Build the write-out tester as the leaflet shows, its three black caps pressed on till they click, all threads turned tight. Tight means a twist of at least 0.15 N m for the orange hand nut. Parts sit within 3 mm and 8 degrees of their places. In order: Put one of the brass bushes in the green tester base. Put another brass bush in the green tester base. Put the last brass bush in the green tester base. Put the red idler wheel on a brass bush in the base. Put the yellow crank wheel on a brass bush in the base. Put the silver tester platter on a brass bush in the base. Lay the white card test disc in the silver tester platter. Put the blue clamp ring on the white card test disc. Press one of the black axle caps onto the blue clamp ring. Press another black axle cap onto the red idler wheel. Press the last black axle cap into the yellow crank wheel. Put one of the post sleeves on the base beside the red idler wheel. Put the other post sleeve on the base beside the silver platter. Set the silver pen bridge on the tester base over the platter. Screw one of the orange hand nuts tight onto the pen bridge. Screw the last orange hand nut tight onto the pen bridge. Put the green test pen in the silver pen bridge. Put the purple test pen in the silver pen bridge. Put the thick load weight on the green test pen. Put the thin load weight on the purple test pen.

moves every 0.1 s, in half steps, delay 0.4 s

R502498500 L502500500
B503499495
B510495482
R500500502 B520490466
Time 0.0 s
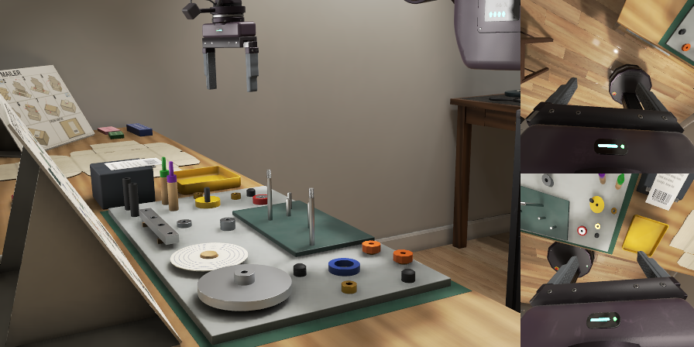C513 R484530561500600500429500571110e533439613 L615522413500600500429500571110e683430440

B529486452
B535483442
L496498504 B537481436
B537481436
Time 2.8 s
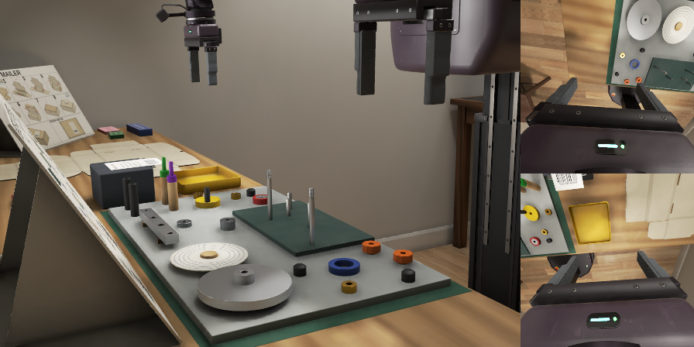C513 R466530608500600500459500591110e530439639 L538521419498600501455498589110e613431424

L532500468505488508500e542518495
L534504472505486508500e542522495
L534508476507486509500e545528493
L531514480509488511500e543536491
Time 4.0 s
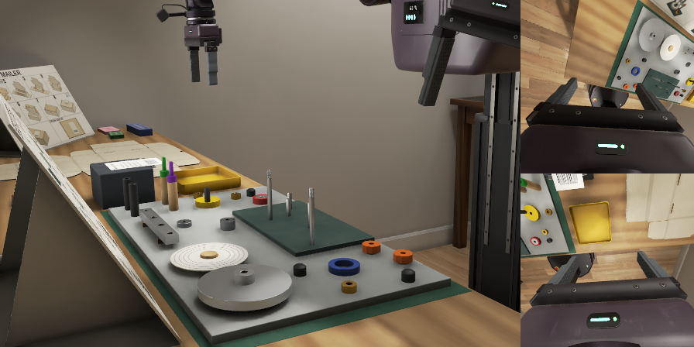C513 R466530608500600500459500591110e530439639 L554529406476596517438471573110e642453418

L466532558515514509500e481570479
L459528565513518509500e470568478
L455524569511520509500e461560481
L455520573507522509500e455554481
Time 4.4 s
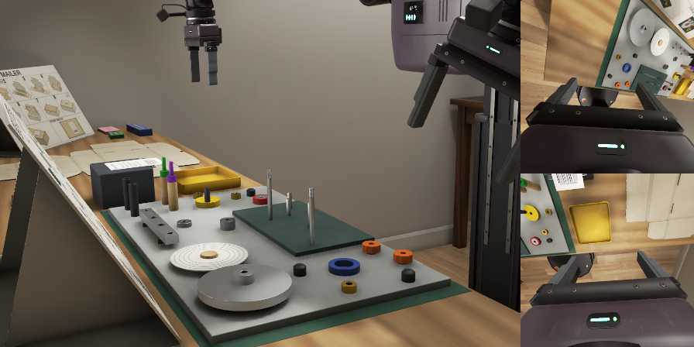C513 R466530608500600500459500591110e530439639 L551536413470591528442459571110e643463416

L455514575506526506500e445548482
L457510575504528506500e437532481
L454504577500532506500e431518485
L461500571496532504500e425508487
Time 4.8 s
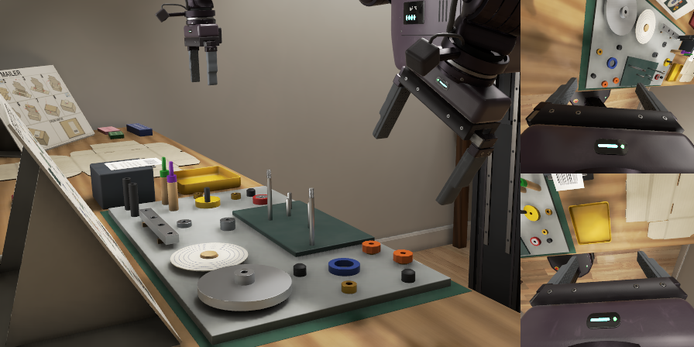C513 R466530608500600500459500591110e530438639 L540543429469585543458448574110e635480411

L469500566492532503500e428502491
L476500558490530503500e430494493
L478498551488530501500e428484497
L483498541484530501500e432476501
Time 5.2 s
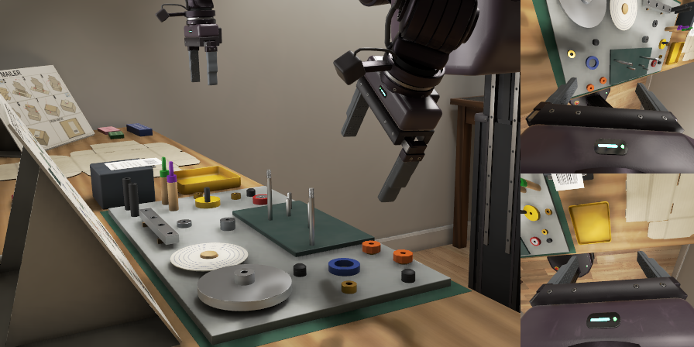C513 R466530608500600500459500591110e530439639 L530545446477584549478446582110e621484408

L488498531482528501500e436468501
L492498522480526501500e444462504
L493496512480522501500e449462508
L496496504478522498500e451460509
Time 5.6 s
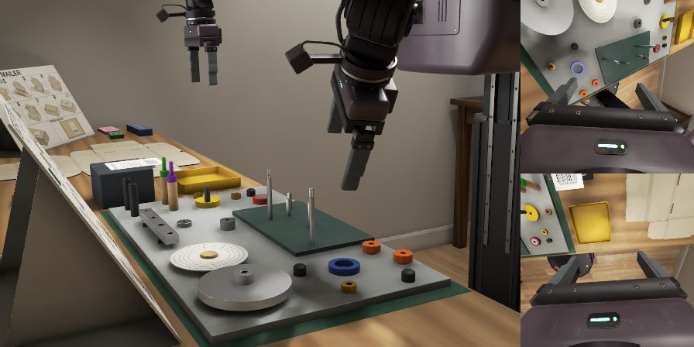C513 R466530608500600500459500591110e530439639 L525545457487589545500455589110e606481407

L498496498478520498500e455456513
L499496492478516498500e461456515
L499494486478514498500e467456516
L499492482480514499500e473456516
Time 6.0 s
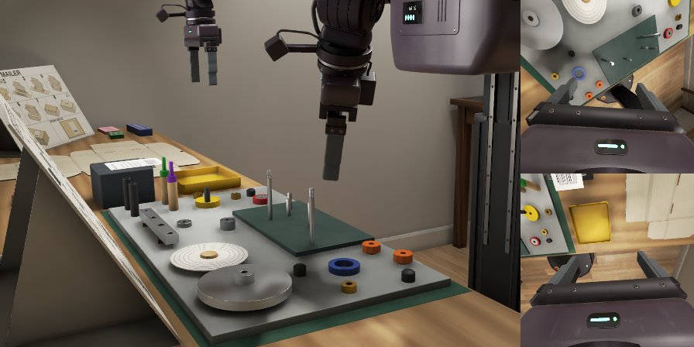C513 R466530608500600500459500591110e530439639 L523545460495595532517470594110e594472409

L501492480482512499500e477462516
L501492480482508501500e481468515
L501492482484506501500e485472513
L503492482488506499500e487474513
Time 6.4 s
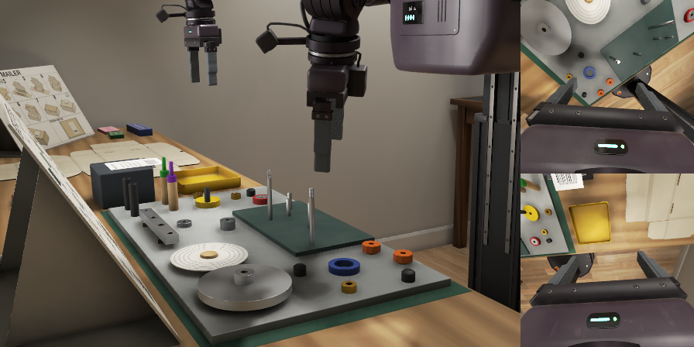C513 R466530608500600500459500591110e530439640 L522544458498598518527483595110e589465412

L503492484490506499500
L501494488492502499500
L503498492
L502498496498500500500
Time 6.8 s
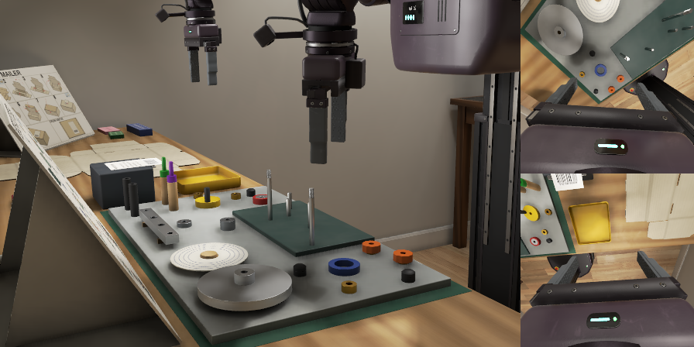C513 R466530608500600500459500591110e530439639 L522542454500600504534496594110e585456415

hold
hold
hold
hold
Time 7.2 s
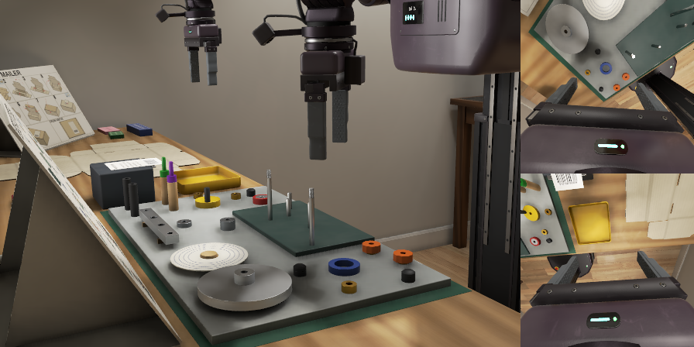C513 R466530608500600500459500591110e530439639 L522541452500600500535500594110e584454416

L504498500
hold
L504498498
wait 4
R504498500
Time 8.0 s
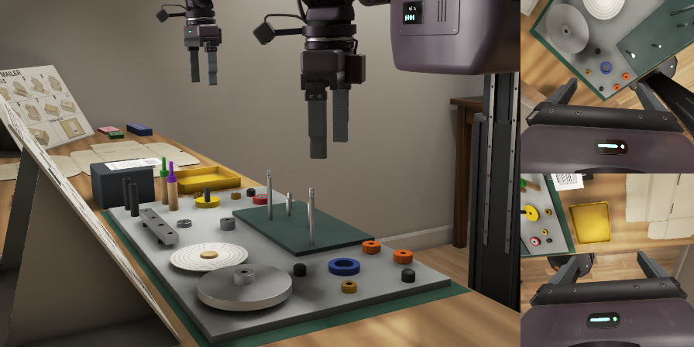C513 R466530608500600500459500591110e530439639 L522541452500600500535500594110e584454416

R506500504498502500500
R508504507496504500500
R510506507494504500500
R512508507494506500500
R512510507492506499500
R514514505490506499500
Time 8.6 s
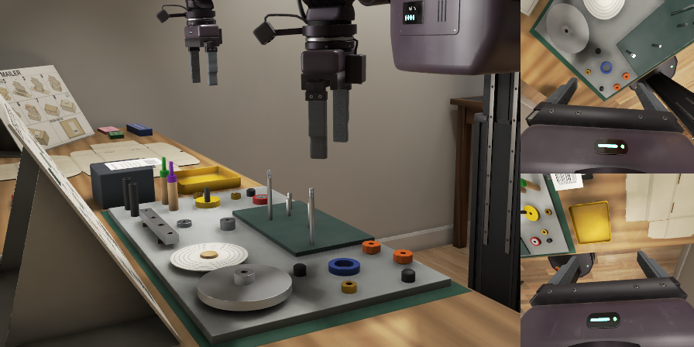C513 R466531609501600499460501592110e531439640 L522541452500600500535500594110e584454416

R516518501488508499500e510534525
R518522497488506497500e506542525
R519524491486504497500e506542523
R519528483484504497500e507546521
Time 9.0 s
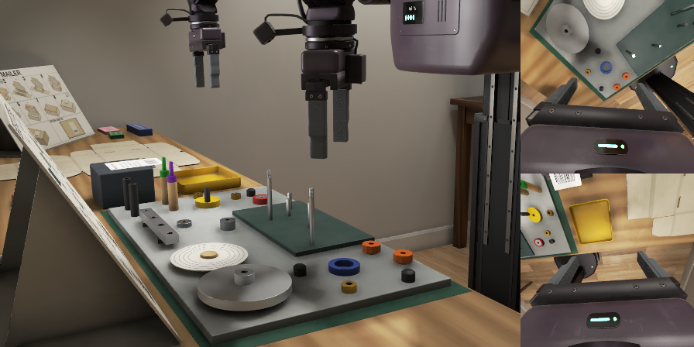C513 R468534610501600492465508593110e534444645 L522541452500600500535500594110e584454416

R520530473482504497500e505552520
R521532463482500495500e495558516
R520532451482498495500e489560511
R518532441482496495500e485562507
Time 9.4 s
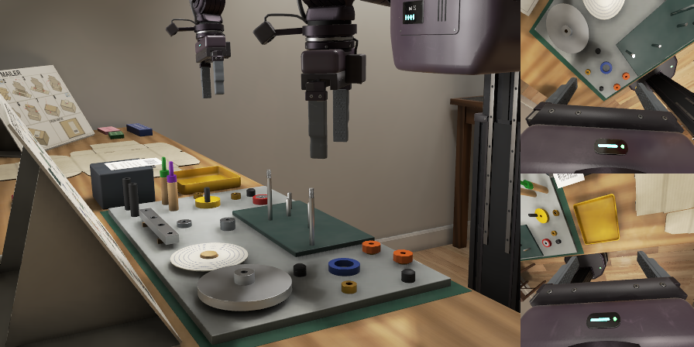C513 R471540608503598480469519593110e537453650 L522541452500600500535500594110e584454416

R519528431482492495500e480564503
R520524421482488497500e474564496
R520518413482484497500
R521514409484482497500
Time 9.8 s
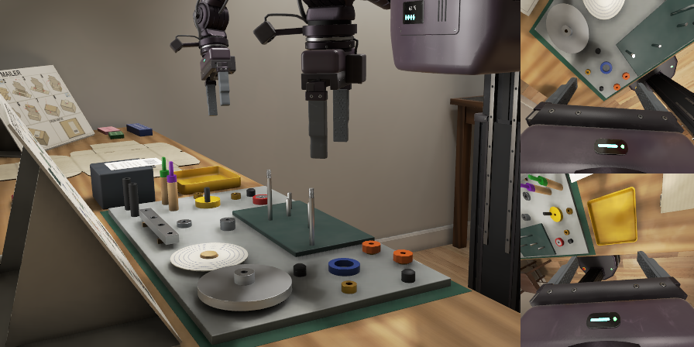C513 R475547598507594467469534589110e536465653 L522541452500600500535500594110e584454416

R521510407486480497500e456550475 Le496500502
R521504403490476499500e450542466
R523496401492474501500e441532460
R527494408496474502500e443520456
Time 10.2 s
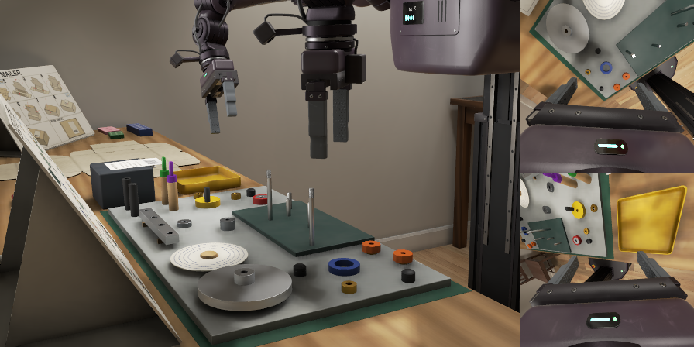C513 R478552582513589457462545581110e531475652 L522541452500600500535500594110e584454416

R524490416498474506500e445510454
R524488423502472506500e446502448
R523488433503472508500e444488446
R520486443507474511500e450478446
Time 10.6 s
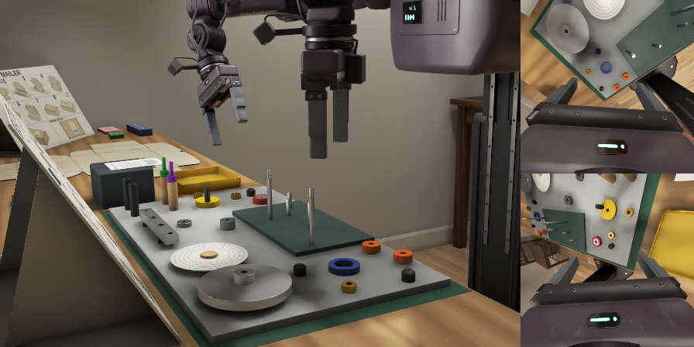C513 R483552558523586455446550568110e518485643 L522541452500600500535500594110e584454416

R517486453509476513500e454474447
R515486463511476513500e460464447
R510486473513478515500e466458449
R503486480513480515500e471460454
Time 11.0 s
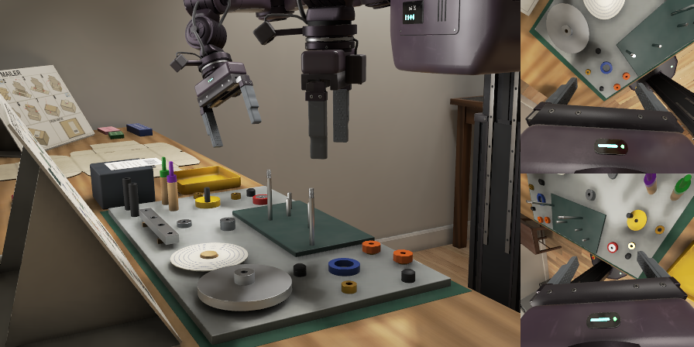C513 R487550543526589463430544556110e507482632 L522541452500600500535500594110e584454416

R499486488515482515500e477454456
R494488496515486517500e483454457 Le496496504
R492486499515488517500e489454463
R490486503515488515500e491456463
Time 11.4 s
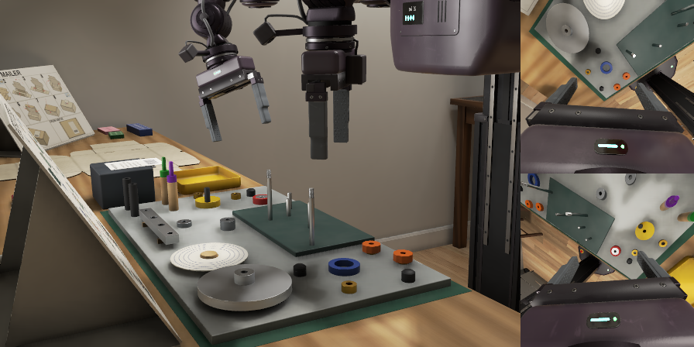C513 R489548537522594474418532547110e501476624 L522541452500600500535500594110e584454416

R487488507513490515500e494462468
R487488507511492513500e498462472
R489488507511494511500e498470476
R489488509509496511500e499476480
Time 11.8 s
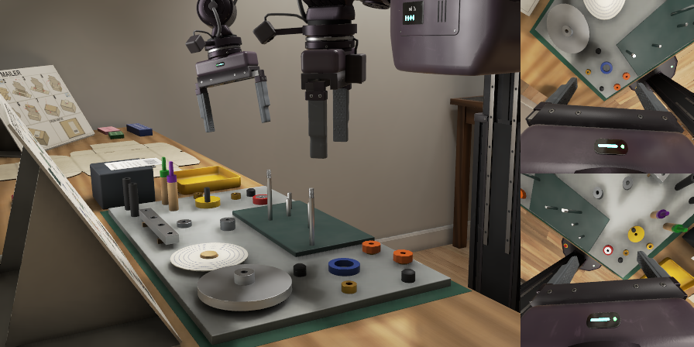C513 R487545536512599489410515540110e497464614 L522541452500600500535500594110e584454416

R491490507507496509500e501478484
R496494506e501484486
R498496504502500502500
R500496502502500502500
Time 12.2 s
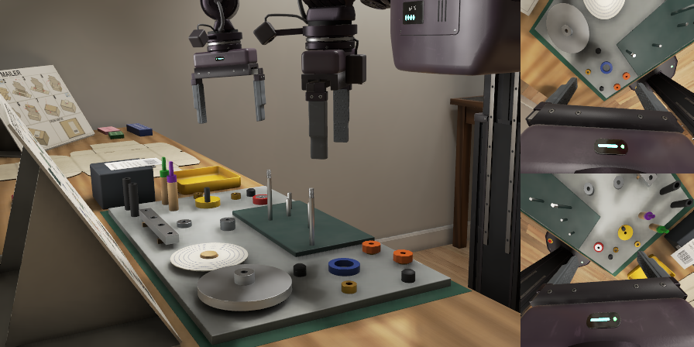C513 R484542537503600498407503536110e497456609 L522541452500600500535500594110e584453416

hold
hold
hold
hold
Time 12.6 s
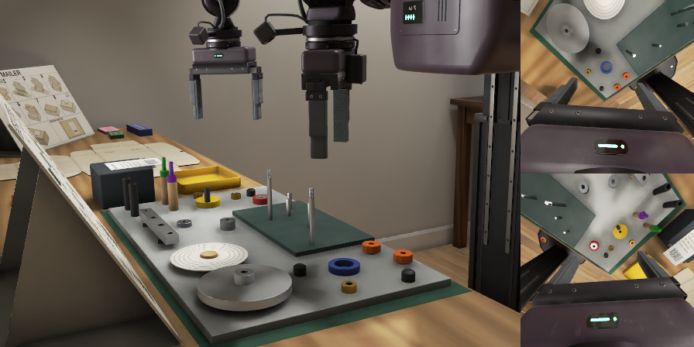C513 R483541538500600500406500535110e497454608 L522541452500600500535500594110e584453416

hold
R504498502
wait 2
R496488506500500500460e504488500 L502492498500502500460
R487482513500500500460e512474503 L505492492500502500460e504486504
R470500528500500502460e511482511 L507518480500500500460e506490502
R451524543500500502460e505504518 L508548471e502512494
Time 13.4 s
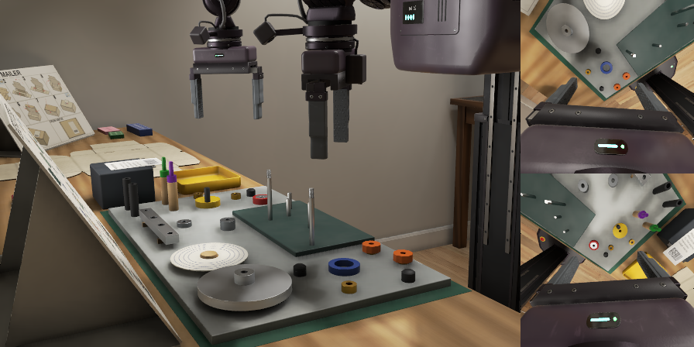C513 R483541538500600500406500535110e497454608 L522541452500600500535500594110e584453416

R440538550498500500460e501518520 L507570460
R442538550498500500460 L507582456500500502460
R457528539500500500473 L511586455500500502460
R476516524 L513586457500500502468
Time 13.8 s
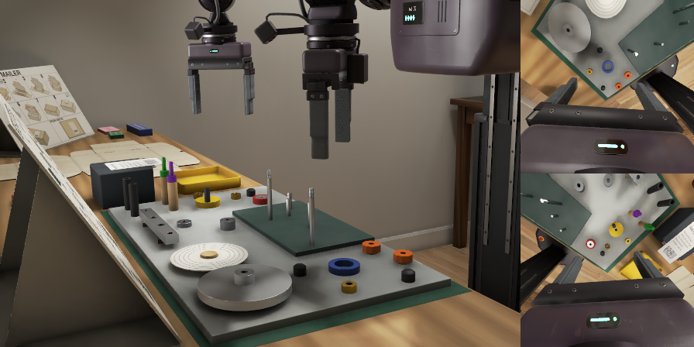C513 R478541543500600500406500535083e499451611 L523544448500600500535500594102e586453416

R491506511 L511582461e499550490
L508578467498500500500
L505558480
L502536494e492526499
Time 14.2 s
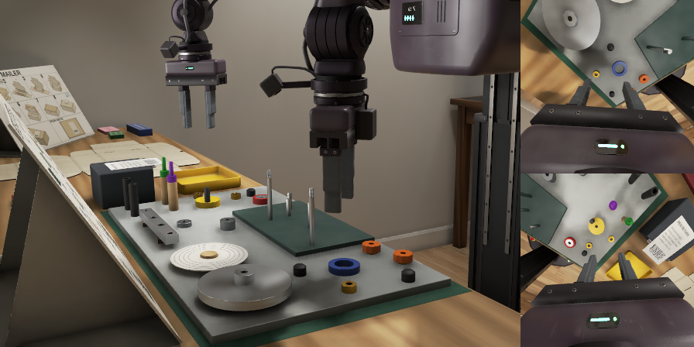C513 R466548552501600499406501535034e500455615 L524562439500600501535499594044e587462413

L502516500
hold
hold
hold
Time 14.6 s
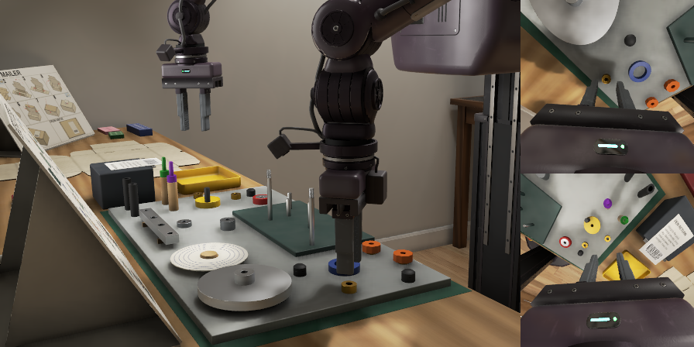C513 R465549553500600499406500535034e500455615 L526578432500600500535500594034e586470412

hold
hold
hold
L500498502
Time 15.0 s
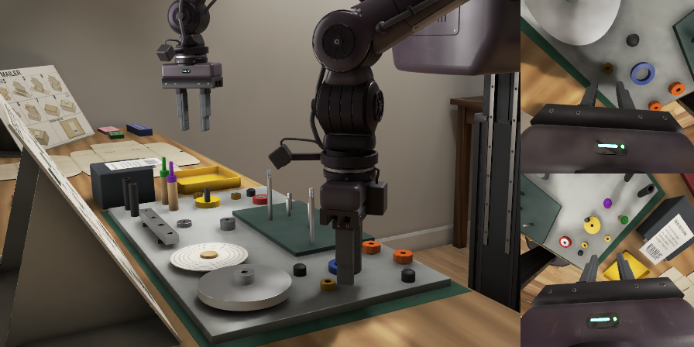C513 R465549553500600499406500535034e500455615 L526579433500600500535500594034e586471412

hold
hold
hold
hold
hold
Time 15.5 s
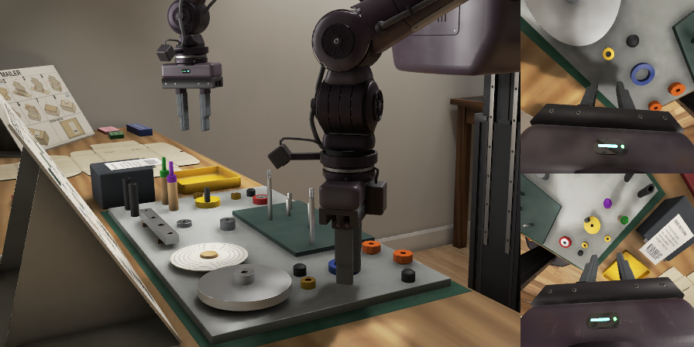C513 R465549553500600499406500535034e500455615 L525579433500600500535500594034e586471412

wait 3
L494496504500494500500
L483496507500486500500
L471496512500476500500
L463494513500470500500
L461494513500470502500
L465496514500472502500
L475502510502478500500
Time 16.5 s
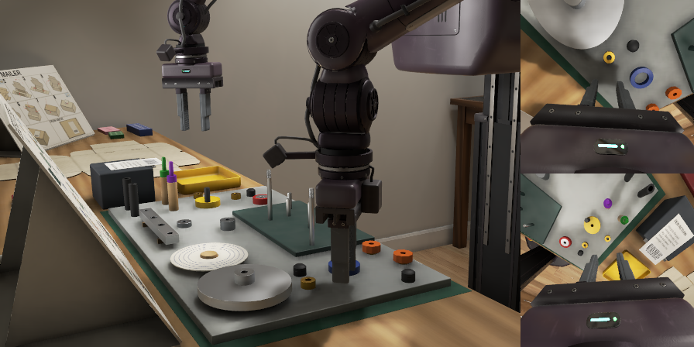C513 R465549553500600499406500535034e500455615 L523579433500600500530500595034e584471412

L488506505502486500500
L494504502
hold
hold
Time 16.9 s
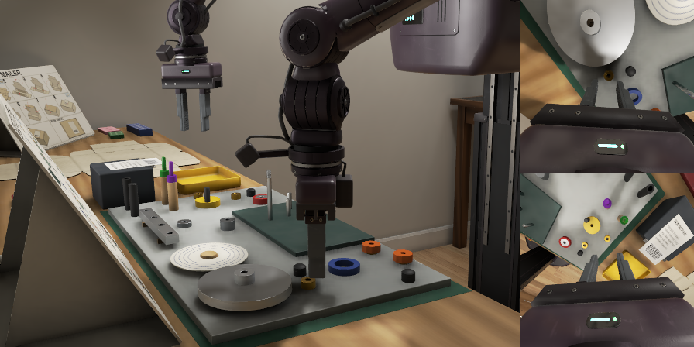C513 R465549553500600499406500535034e500455615 L514578437500600500506500600034e576474416

hold
hold
L502506500
L502514500498500500500
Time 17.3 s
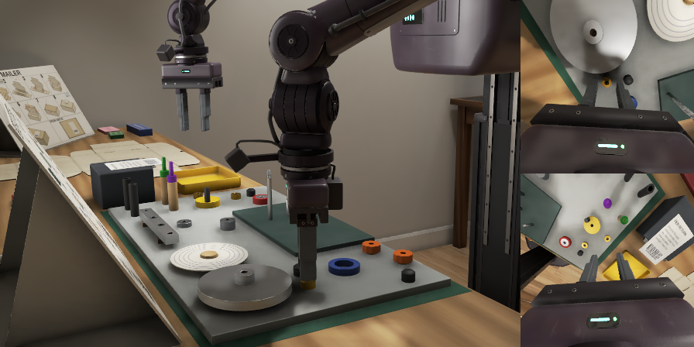C513 R465549553500600499406500535034e500455615 L513579437500600501502499600034e575474416

L504516500
L502512500
L502506500
hold
hold
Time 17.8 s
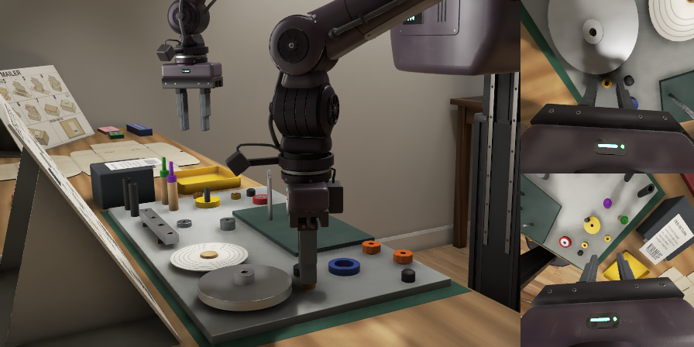C513 R465549553500600499406500535034e500455615 L513581437500600500502500600034e575475417

L502498500500500500466
hold
hold
hold
hold
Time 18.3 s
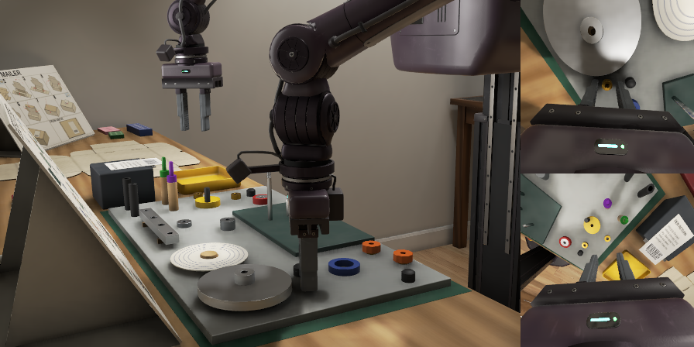C513 R465549553500600499406500535034e500455615 L513583437500600500502500600034e574476417

hold
L502500502
hold
hold
L501476510
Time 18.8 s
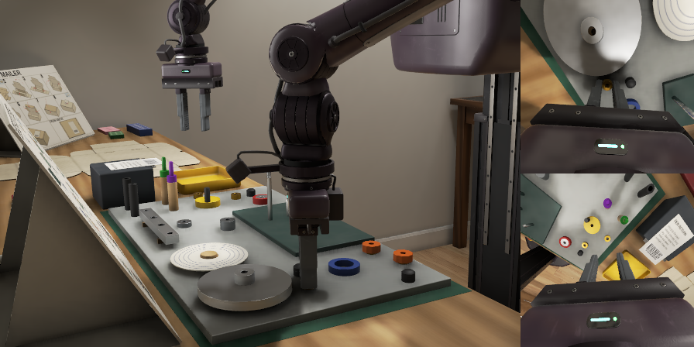C513 R465549553500600499406500535034e500455615 L513583437500600500502500600019e574476417

L504452524e502474500
L507436549e494468506
L509430573e487472509
L508428583e483470513
L510432585e477470518
L510438591e468456528
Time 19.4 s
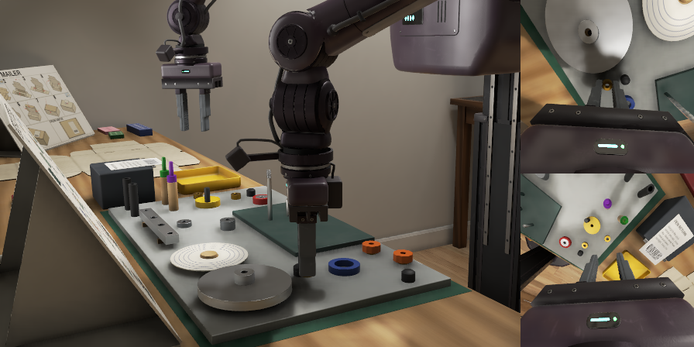C513 R465549553500600499406500535034e500455615 L513576440500600500502500600019e575471417

L509454597e459460535
L511484601e451488539
L511510603e445510540
L511530595e443524544
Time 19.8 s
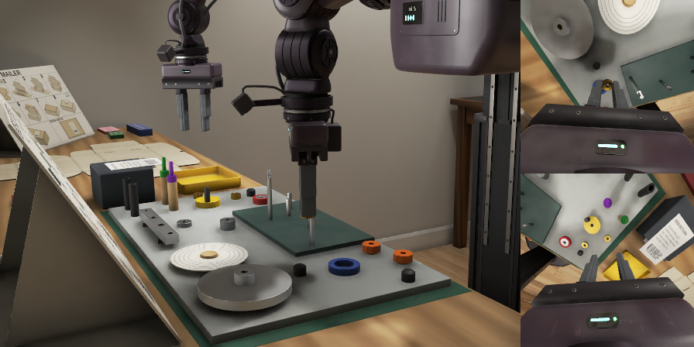C513 R465549553500600499406500535034e499455615 L515560459500600500502500600019e570463421

L510540581502500500500e449526544
L506540551
L505536518
L504522502
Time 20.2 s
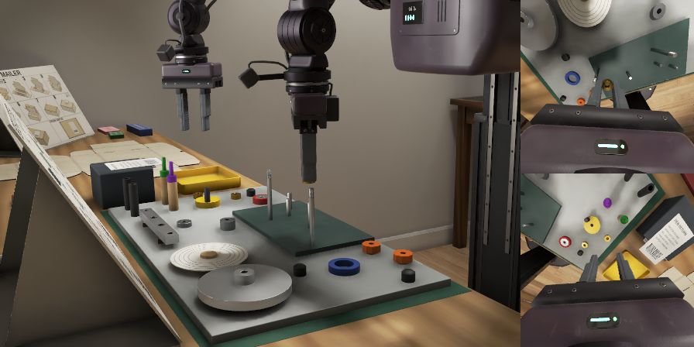C513 R465549553500600499406500535034e500455615 L517558479500600499502501600019e562462428

L502506498
hold
hold
hold
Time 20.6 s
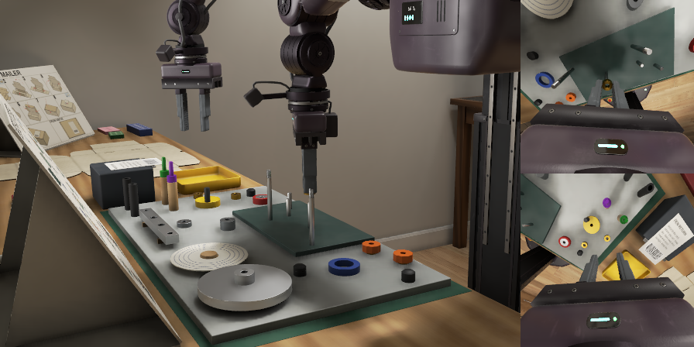C513 R465549553500600499406500535034e500455615 L518567491500600500502500600019e554468434

L502500498
L502502496
L502504496
L502506498
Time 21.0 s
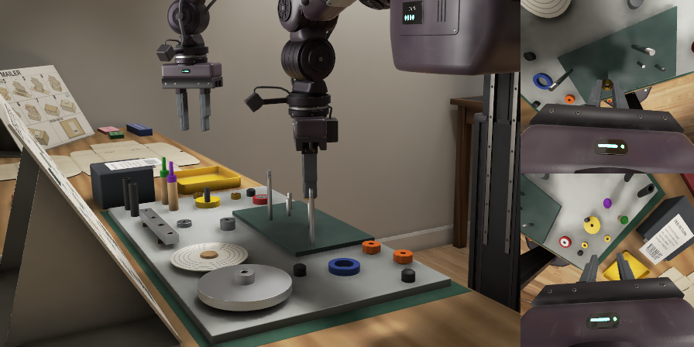C513 R465549553500600499406500535034e500455615 L518568491500600500502500600019e554468434

L502508500
L502510500
L502510498
L502510500
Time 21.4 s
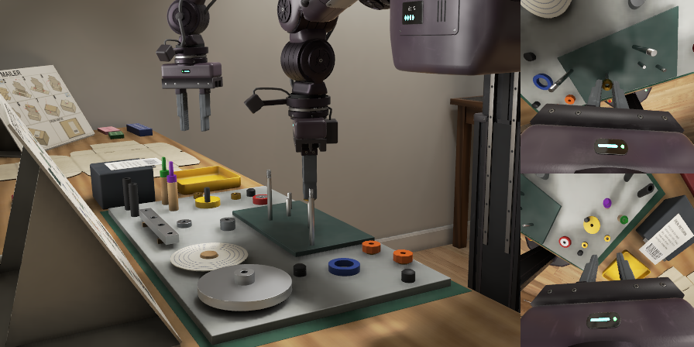C513 R465549553500600499406500535034e500455615 L518568491500600500502500600019e554468434

L502510500
L502510500
L502510500
L502510500
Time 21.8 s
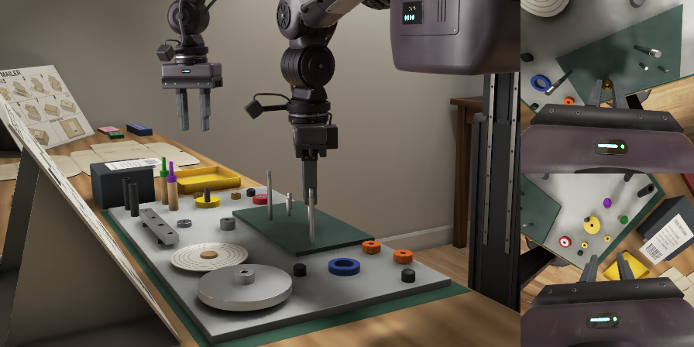C513 R465549553500600499406500535034e500455615 L518571490500600500502500600019e554470434

L502510500
L502510500
L502510500
L502510500
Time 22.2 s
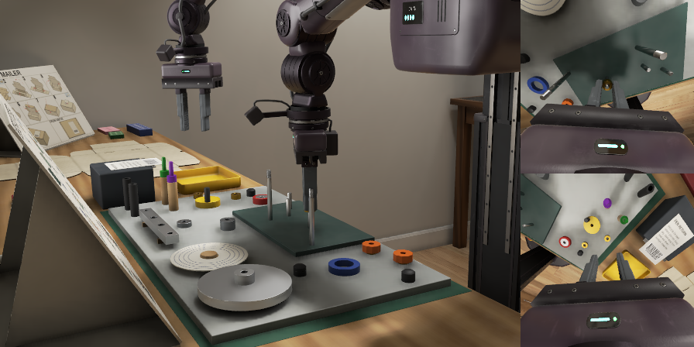C513 R465549553500600499406500535034e500455615 L518573490500600500502500600019e553471435

L502510500
L502510500
L502510500
L502510500
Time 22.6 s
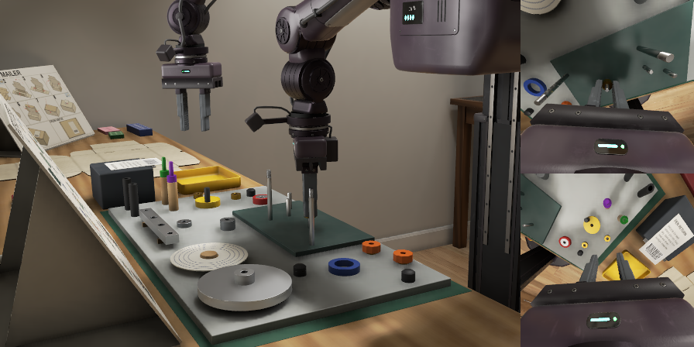C513 R465549553500600499406500535034e500455615 L518576490500600500502500600019e553473435

L502510500
L502508500500500500510
L502504500500500500508
hold
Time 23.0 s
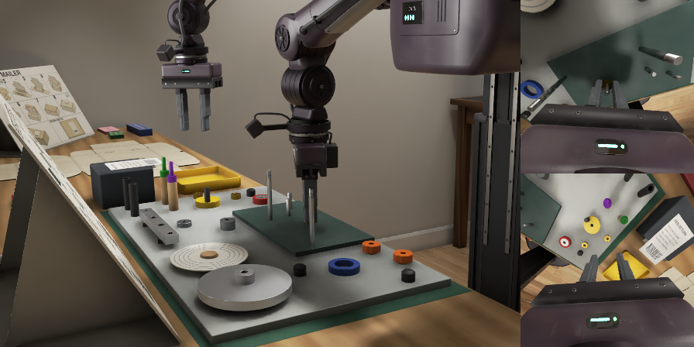C513 R465549553500600499406500535034e500455615 L518578490500600500502500600019e552474435

hold
hold
hold
hold
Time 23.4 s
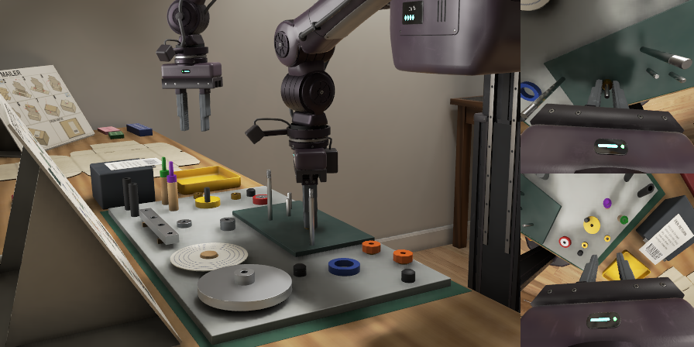C513 R465549553500600499406500535034e500455615 L518580491501600500502500600029e552476436

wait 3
L504498498
hold
hold
L502476498e502482498
L502452496500500500514e506468494
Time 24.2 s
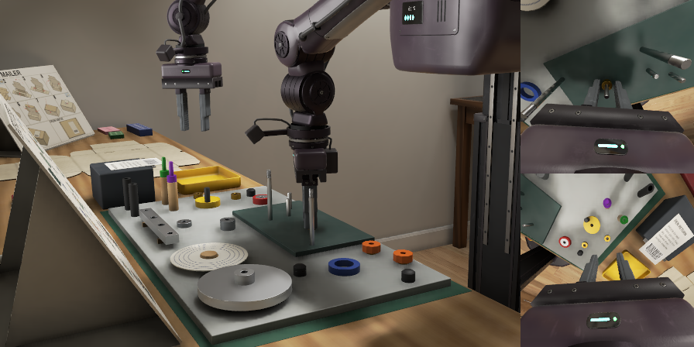C513 R465549553500600499406500535034e500455615 L518580491500600500502500600027e552476435

L501430490e513458491
L496416478500504500500
L489420455500508500500
L483438435500512500500
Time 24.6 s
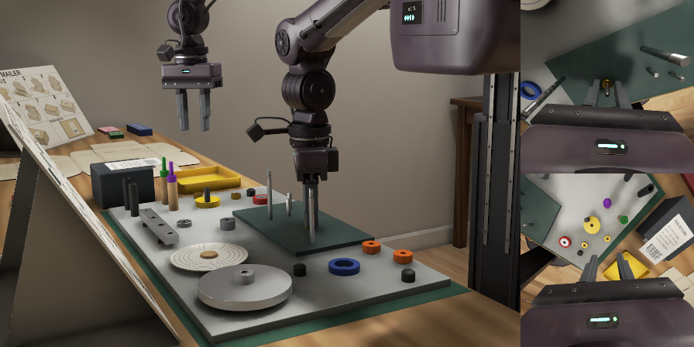C513 R465549553500600499406500535034e500455615 L518576490500600500502500600027e553472435

R502492498 L476466416500514500500
L475492406500516500500
R502518498500504502500 L475510404500516500500e523498482
R502550500500506500500 L473518404498516500500e515498489
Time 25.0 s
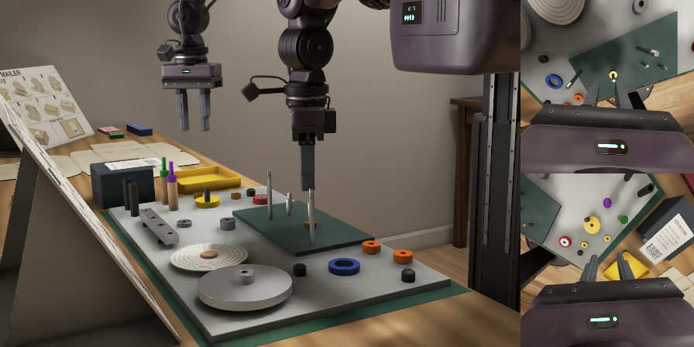C513 R465549553500600499406500535034e500455615 L516561485500600500505500600035e558464431

R502576502500506500500 L473522406498516502500
R502590500500508500500e479552482 L473524408500518500500
R504592500500508500500e479556478 L474524410500516500500
R502586500500506502500e483550479 L476522416498514502500
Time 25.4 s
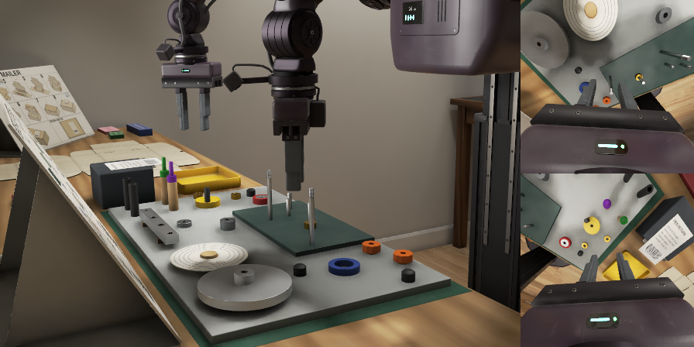C513 R465550553499600499407500536034e499455615 L510558465500600500517500599041e566461425

R502562502500504502500e489544485 L484516437500512502500
R504536502e494534494 L491508461500508500500
R504516502e496518494 L497504484
Re498506496
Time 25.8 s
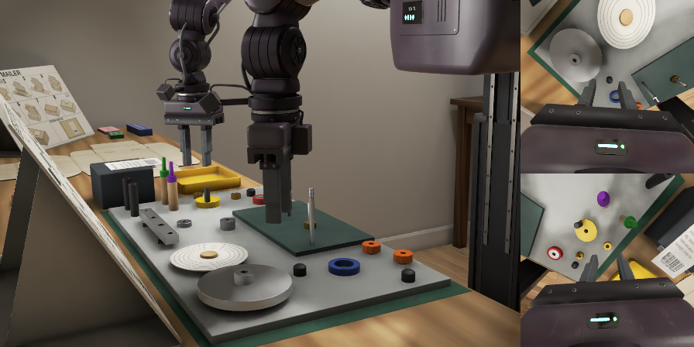C513 R465572553500600500409500542034e495468611 L502564442500600500530500595041e567463423

L502498500
hold
hold
hold
